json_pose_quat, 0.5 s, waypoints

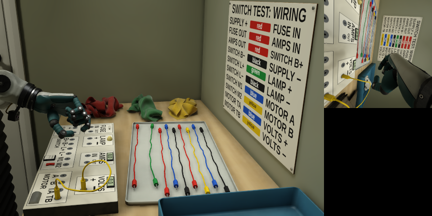R 481 -372 171, 51 -63 -59, 80 59 6, 10, tips 18 29 107, 17 65 108, 6 43 74, -10 40 66, -22 39 59. Base. Camera 565 -1191 503, 15 94 -31, 99 -15 0
{"arm": {"position": [0.481, -0.372, 0.171], "rotation": [0.418, 0.412, 0.789, -0.180], "gripper": 0.010, "thumb": [0.018, 0.029, 0.107], "index": [0.017, 0.065, 0.108], "middle": [0.006, 0.043, 0.074], "ring": [-0.010, 0.040, 0.066], "little": [-0.022, 0.039, 0.059]}, "base": [0.000, 0.000, 0.000]}

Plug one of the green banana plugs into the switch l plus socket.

{"arm": {"position": [0.551, -0.309, 0.213], "rotation": [0.270, 0.604, 0.739, -0.123], "gripper": 0.011, "middle": [0.006, 0.043, 0.075], "little": [-0.021, 0.039, 0.059]}}
